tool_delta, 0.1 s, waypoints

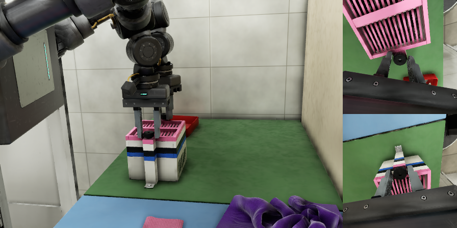R -71 278 839, 0 100 0, -99 0 16, 34. L -36 277 1010, 0 100 0, -75 0 66, 34. Base. Camera 419, -1 27 96, 100 5 0

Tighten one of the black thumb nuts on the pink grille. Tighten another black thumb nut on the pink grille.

R500500499500500436500 L500500500500500436500 B500500500
